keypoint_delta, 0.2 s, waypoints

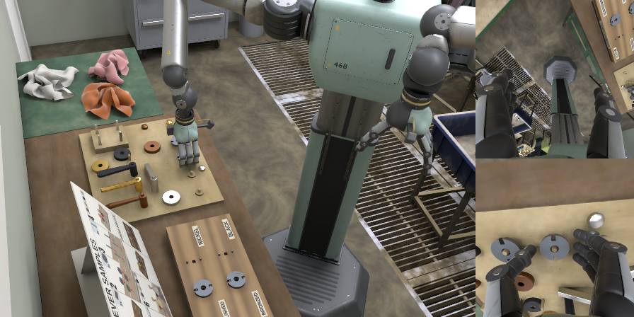R -104 1128 1225, -1 100 0, 35 1 -94, 61, tips 0 -40 145, 23 38 146, 0 38 147, -23 38 147. L 401 732 830, 0 100 0, -95 0 31, 126, tips 0 76 145, 23 -74 147, 0 -74 147, -23 -74 147. Base. Camera 1160, 4 68 73, 100 -6 0

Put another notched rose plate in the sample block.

R500500500504500489496500510t500507500i500493500m500493500r500493500 L500500500 B500500500
